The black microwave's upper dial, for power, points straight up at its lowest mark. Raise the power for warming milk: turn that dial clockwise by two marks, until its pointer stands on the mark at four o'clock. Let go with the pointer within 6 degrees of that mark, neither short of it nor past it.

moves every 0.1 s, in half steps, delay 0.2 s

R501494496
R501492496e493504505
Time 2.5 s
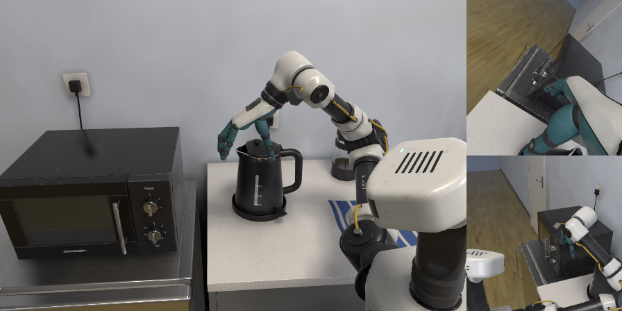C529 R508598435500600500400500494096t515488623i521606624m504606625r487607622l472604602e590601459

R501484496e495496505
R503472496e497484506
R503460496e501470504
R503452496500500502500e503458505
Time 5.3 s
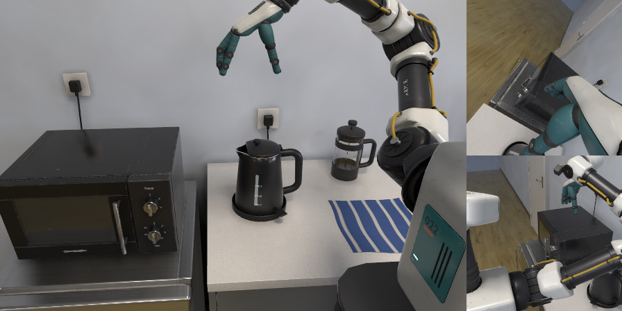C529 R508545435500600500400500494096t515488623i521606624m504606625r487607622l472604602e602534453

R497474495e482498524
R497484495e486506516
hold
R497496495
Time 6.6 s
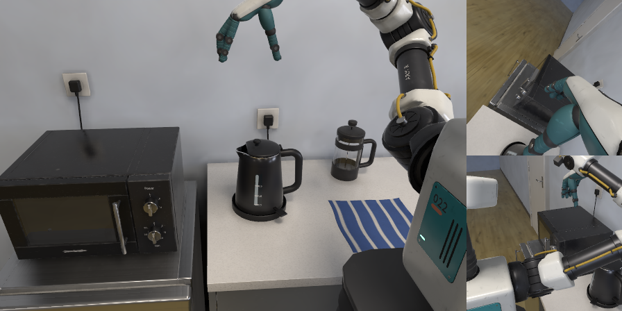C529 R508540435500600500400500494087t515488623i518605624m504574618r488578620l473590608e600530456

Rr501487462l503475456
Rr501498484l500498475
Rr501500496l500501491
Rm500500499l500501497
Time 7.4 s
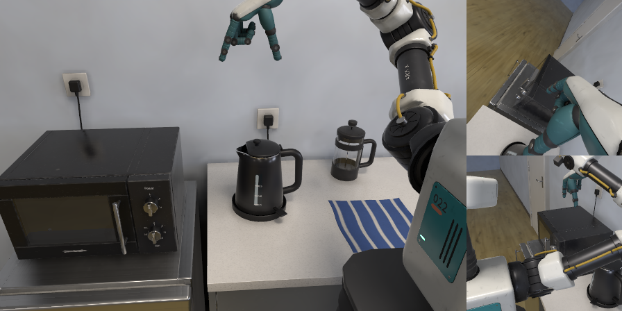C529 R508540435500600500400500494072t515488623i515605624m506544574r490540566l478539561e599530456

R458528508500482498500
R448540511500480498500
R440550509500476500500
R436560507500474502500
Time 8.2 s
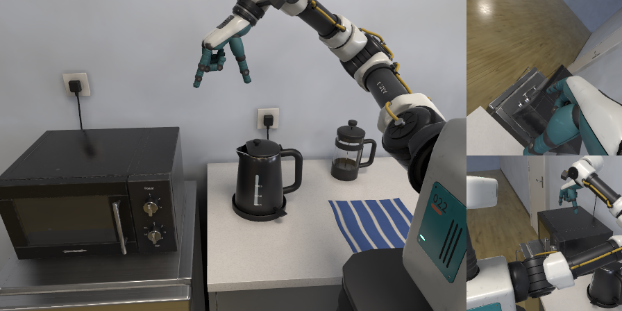C529 R490558439500600499406500467072t515488623i515605624m506544574r491540566l479539559e577553465

R456562494498482502500e452566499
R465552493498486500500e466556497
R475538494500490500500e478542497
R484520496500494500500e488522498
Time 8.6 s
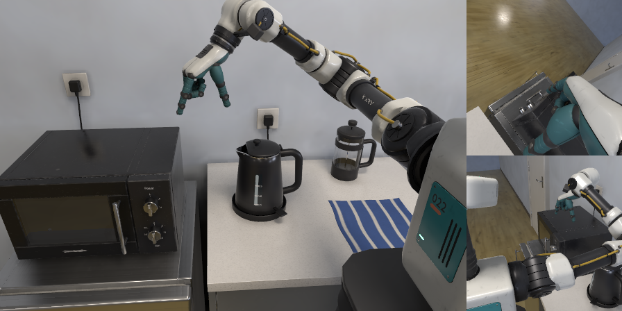C529 R480572439500600498411499454072t515488623i515605624m506544574r491540566l479539559e568566465

Re496510499
hold
hold
hold
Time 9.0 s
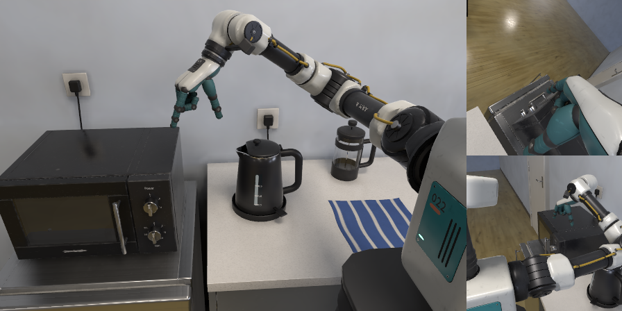C529 R478577439501600497413499450072t515488623i515605624m506544574r491540566l479539559e565569465

hold
R499496496
hold
Rt500501501i500498501
R492502499506496503500t500512502i500483502
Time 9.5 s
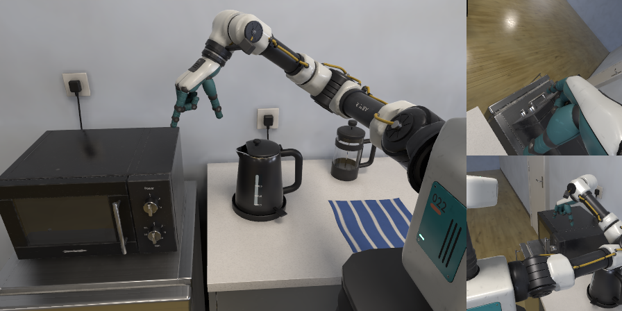C529 R478577439500600497413499450072t515488623i515605624m506544574r491540566l479539559e565569465

R484512500511490506500t500512501
R468526497521484511500t500513501i500487500
R452538497530478515500t500508500i500491499
R437548489538472518500i500496500
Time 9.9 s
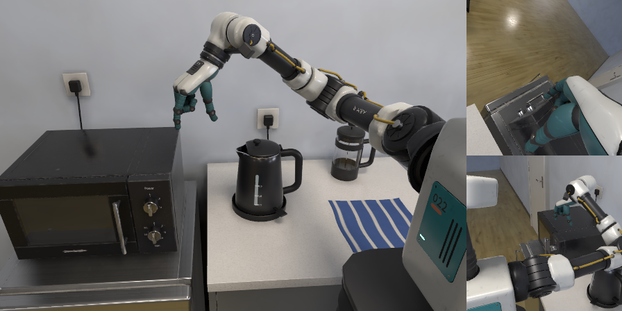C529 R475580439496600504416499445052t515499626i515588626m506544574r491540566l479539559e560576463

R426556479545468521500t500503498i500495500
R421564470551468522500t500508499i500496500
R424568467554470518500t500502500i500496500
R432570468555474514500t500513500i501485499m500500498r500500498l500500498
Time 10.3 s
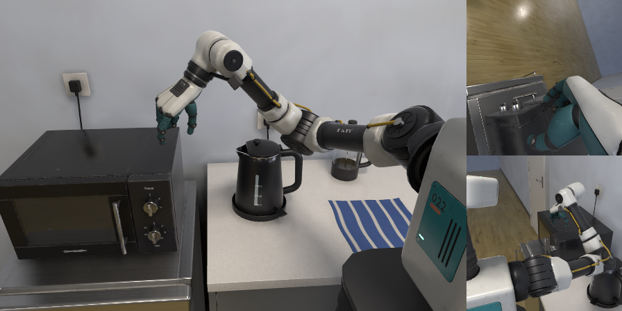C529 R458593437477591534431509429039t515508624i515581625m506544574r491540566l479539559e541599448

R442572471554480506500t500502500i500498500m500499500r499500500l499500500
R451576475555482498500t501515498i501488498m500500498r499500498l500500499
R461576474557484486500t500499500i499508500m500500501r500500501l500500501
R470576473559482472500
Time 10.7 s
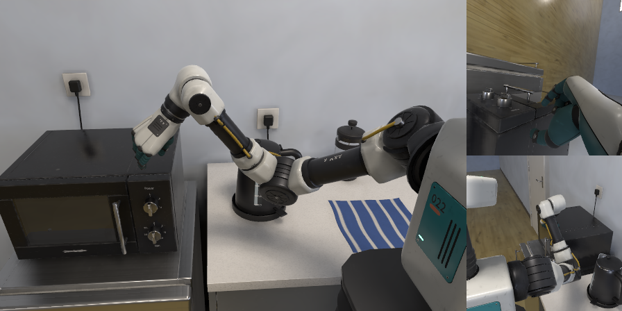C529 R446607433468574559441534427024t516518624i516571624m506543573r490540565l479539559e527617420

R478568472558482460500i499509501
R484560471556482452500
R490552470551482445500
R496546471547482442500
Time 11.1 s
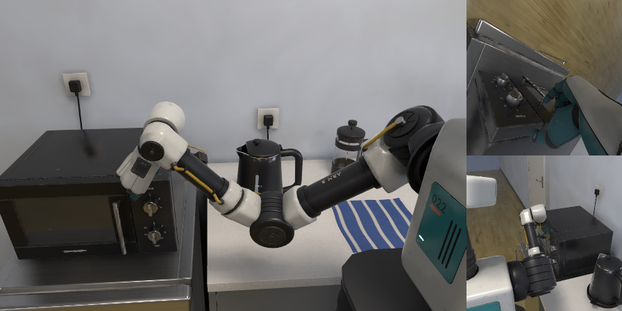C529 R442619429476557578461568438033t515514625i515580625m506544574r490540566l479539559e519620394

R502542474543480440500
R507540479541480439500
R511536483541482439500
R514538488539482439500
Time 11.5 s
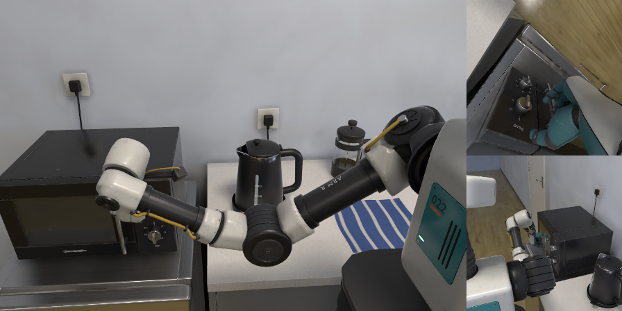C529 R441628425485540591501592460034t515513625i515580625m506544574r490540566l479539559e515616380

R516538488537480439500
R518534490535480442500
R516528490530482450500
R513522492524486459500
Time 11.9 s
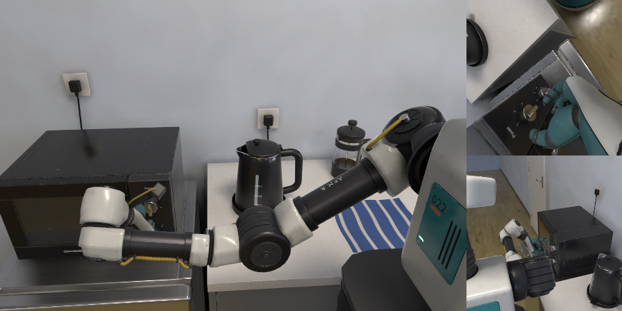C529 R444635423485521597544589488034t515513625i515580625m506544574r490540566l479539559e513613375

R509514493518490470500
R507508495513492482500
R505500497505496493500
hold
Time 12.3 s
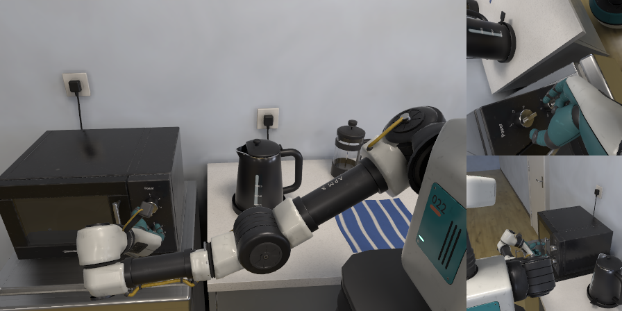C529 R445639422480511597563577504034t515513625i515580625m506544574r490540566l479539559e512612373

hold
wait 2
R505494497
R507492497
hold
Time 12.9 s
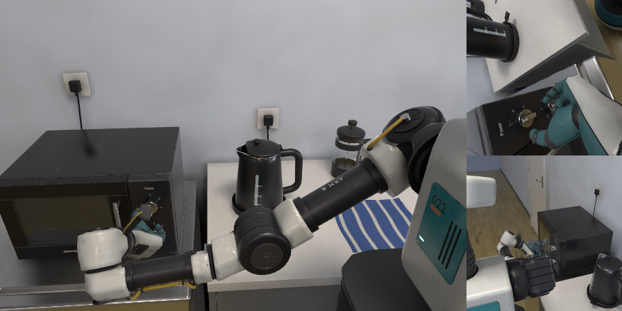C529 R445639422480511597564577504034t515513625i515580625m506544574r490540566l479539559e513612373

hold
hold
R501498508
R499498522
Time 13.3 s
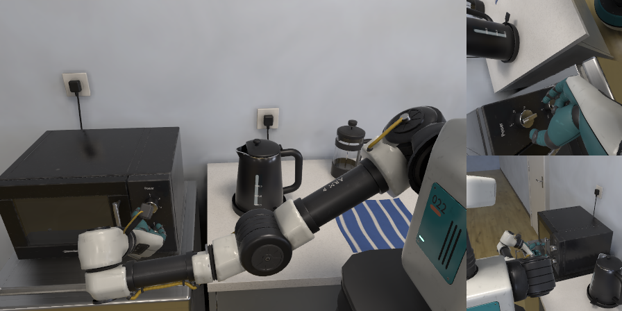C529 R446638422480511597564577504034t515513625i515580625m506544574r490540566l479539559e513613372

R498498538
R497498546
R497498546
R498498540
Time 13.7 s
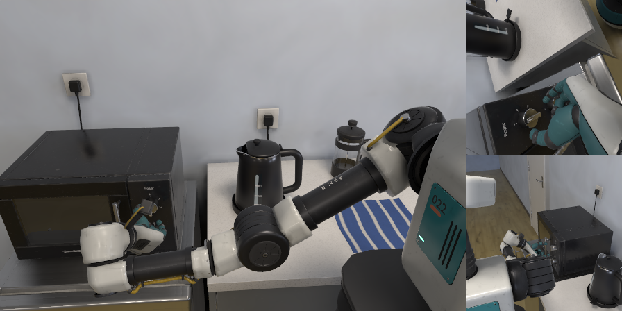C529 R445639428480511597564577504034t515513625i515580625m506544574r490540566l479539559e512612376

R498498528
R499498518t500507500i500494500
R501496508t500513500i500488500
Ri500488500
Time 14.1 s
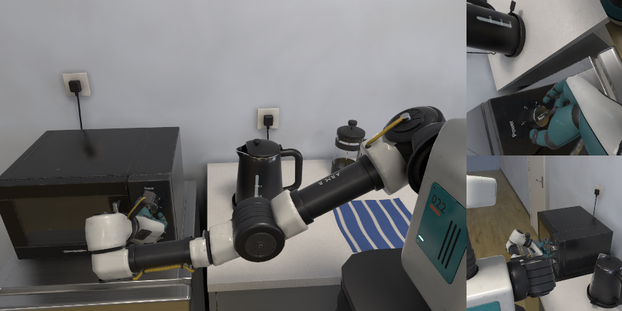C529 R444639435480511597564577504032t515514625i515579625m506544574r490540566l479539559e511611380

Rt500502500i500497500
Rt500506498i501495498m500500499r500500498l500500499
Rt501513497i502488497m500500497r500500497l501500497
R504496499500500502500t501518496i502484496
R504498499500502514500m500500497r500500497l501501497
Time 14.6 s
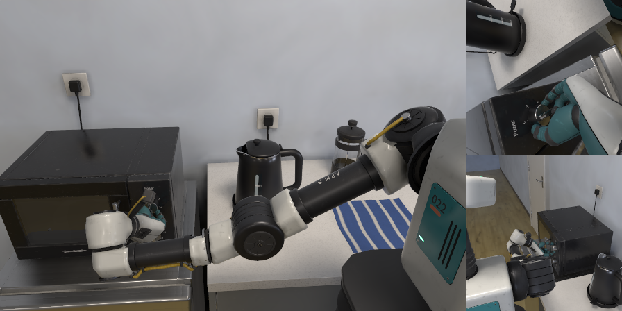C529 R444639436480511597564577504020t515522624i515570625m506544572r490540564l479539558e511611380

R505498497499502532500t502519496i502483496m500500497r500500497l501500498
R504498499500504555500t502520495m500500497l500500498
R504500499498506570500m500500497r500500497l500500498
R502498498497506578500t503520495m500500497l500500498
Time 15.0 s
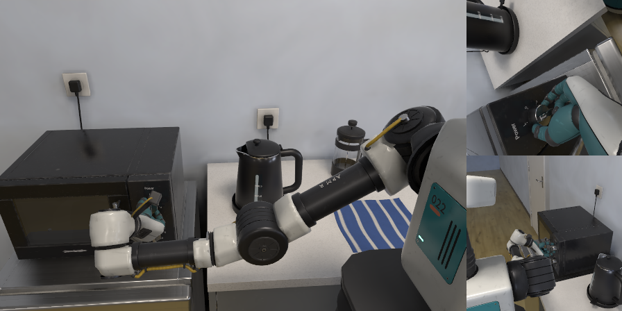C529 R444639436480508598547588503019t514522624i515569625m506544569r491540561l479539555e515617380

R502498498496506580500
R502498498496508580500m500500497r499501498l500501498
R502498498494508582500
R502498498494506582500
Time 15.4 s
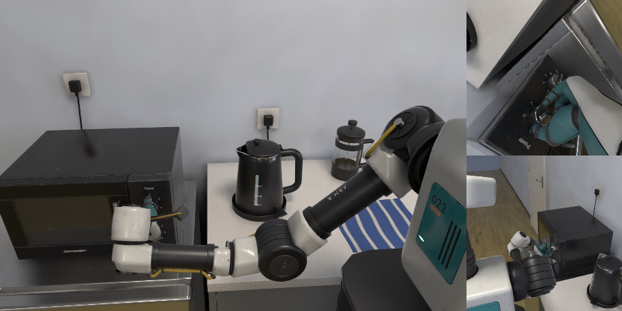C529 R444639436482500598495600499019t514523624i515570625m506544566r490540559l479540553e525628381

R502498498494506582500t504519495m500501498r500501498l500501499
R502498498492506580500
R502496498492506580500
R502496498490504581500
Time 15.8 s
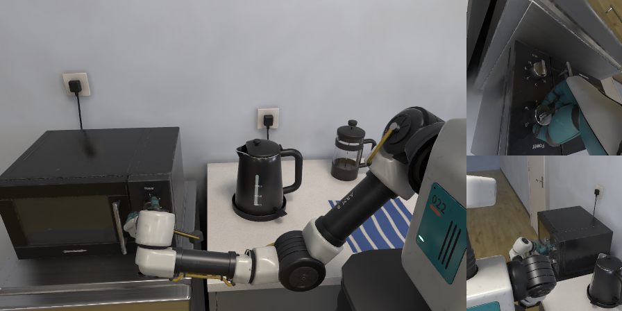C529 R444639436489497599437578496019t514523624i515570625m506545563r490541556l478541551e536636383

R502496498490504579500t504518496r500502499
R502496498492502572500
R502496498494502558500
R502498498493502546500
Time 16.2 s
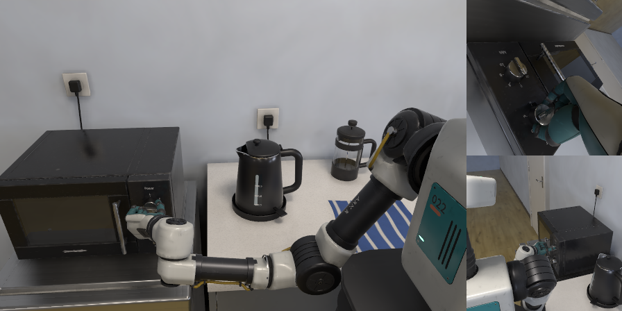C529 R444639436493499600407537494019t515524624i515571625m506545563r490543556l478541551e545641386

R502498498495500534500
R502498498499500518500
hold
hold
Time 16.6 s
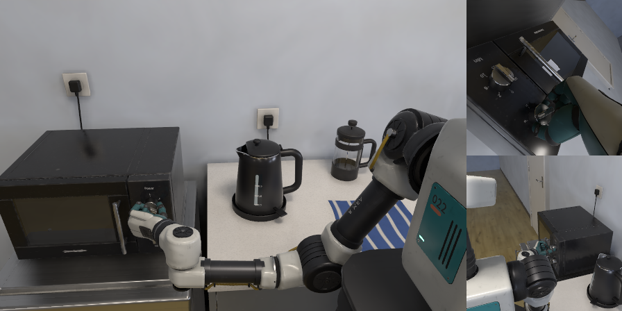C529 R444639436493500600402518493019t515524624i515571625m506545563r490543556l478541551e548642388

hold
Rt501509498i501490498
Rt500501500i500499500
Rt500498500i500502500
Rt500496500i500504500
Rt500494500i500505500m500499503r500499502l500499502
R502496498i501504500m500499506r500496503l501497503
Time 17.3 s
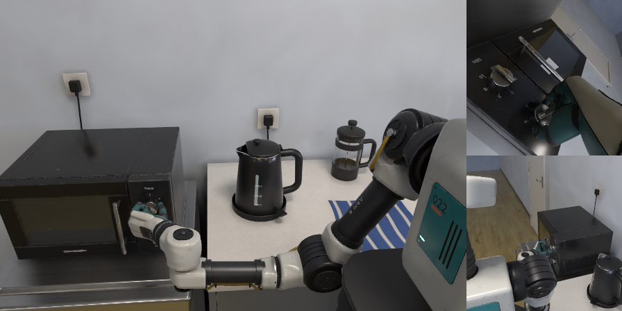C529 R444639436493500600402518493023t515522624i514574626m506545563r490543556l478541551e548642388

Ri501502500r500499505l500498505
Rm500500506r500499503l500499503
R503496492t500495500i500504500m500500506r500501505l500500502
R503496482l501500502
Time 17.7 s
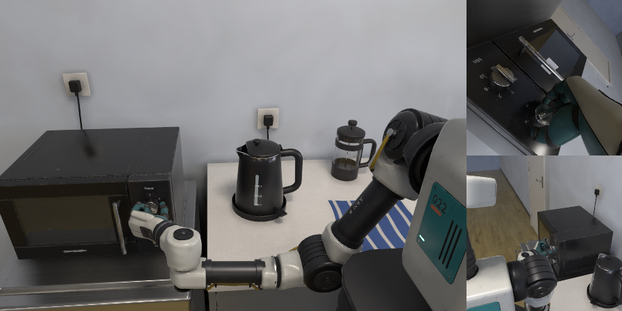C529 R444639436493500600402518494029t515517624i515578626m506544570r490541561l478539556e548642388

R505496468t500493500i500506500r500501503
R505496454i500504500r500500502
R505496440t500494500i500506500l500500502
R506496428
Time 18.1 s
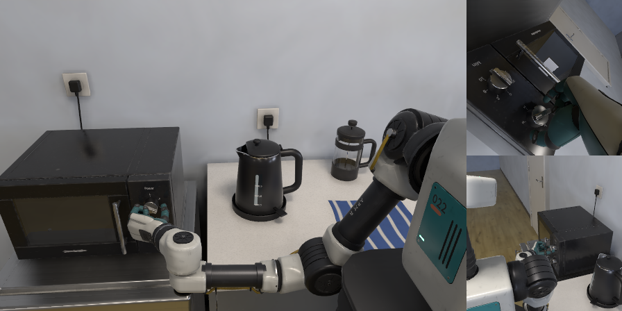C529 R444639430493500600402518493038t515510624i515583626m506544574r490541564l479539557e548642384

R508496420t500494500i500506500r500499501
R508496416l500500501
R507496424t500494500i500505500
R504496444
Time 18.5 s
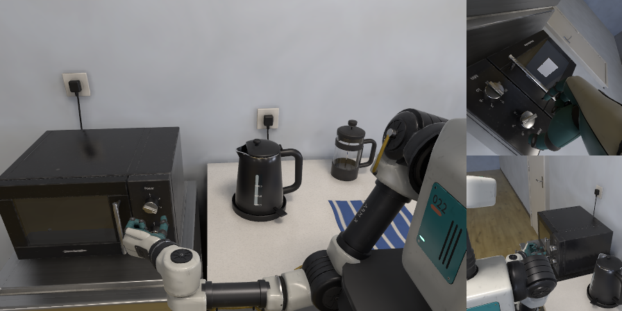C529 R446639413493500600402518493048t515504624i515590626m506544574r490540566l479539559e549642373

R503498468
hold
hold
R502496498
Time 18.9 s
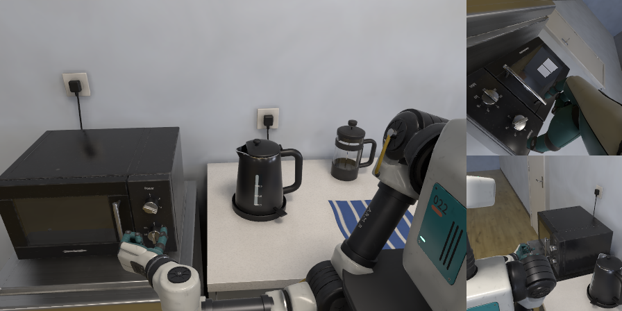C529 R446639408493500600402518494053t515500624i515593626m506544574r490540566l478539560e549641367

hold
hold
hold
hold
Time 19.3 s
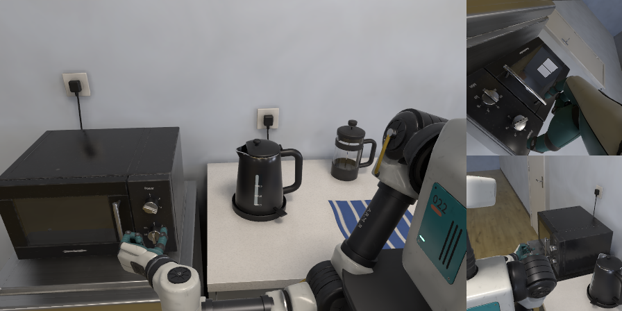C529 R446639408493500600402518494053t515500624i515593626m506544574r490540566l478539560e549641367

hold
hold
hold
hold
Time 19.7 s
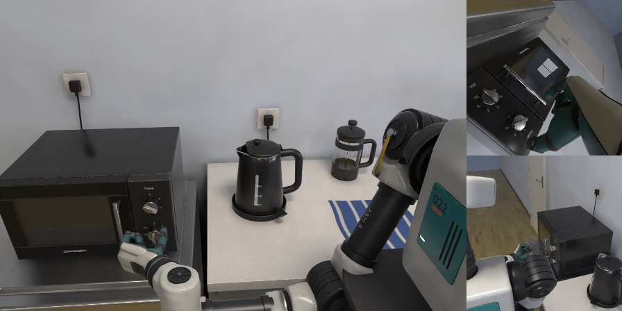C529 R446639408493500600402518493053t515500624i515593626m506544574r490540566l478539560e549641367

hold
hold
hold
hold
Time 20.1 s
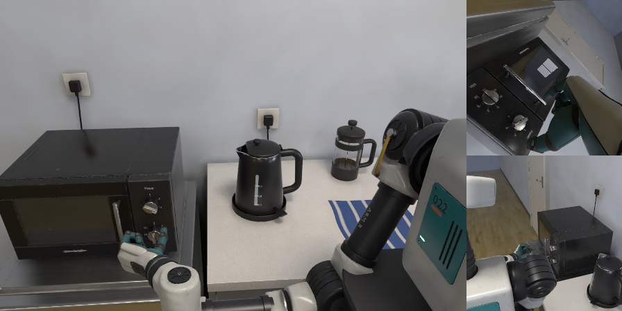C529 R446639408493500600402518493053t515500624i515593626m506544574r490540566l478539560e549641367

done
